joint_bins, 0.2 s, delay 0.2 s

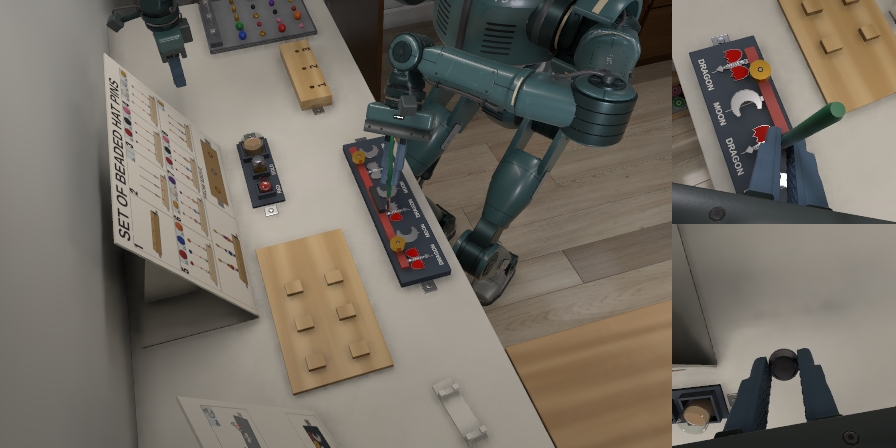R joints 110 46 -106 60 -77 95 -143, 564 -390 118, 1 0 -100, -41 -91 0, 24. L joints 105 25 -97 113 -109 98 -67, 474 98 102, 51 26 -82, 45 -89 0, 7. Torso joints 248. Base. Camera 1025 535 843, -43 -45 -78, -70 72 -3

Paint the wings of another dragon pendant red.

128 128 128 128 128 128 128 40 129 131 128 135 129 129 131 1 128 128 128 128
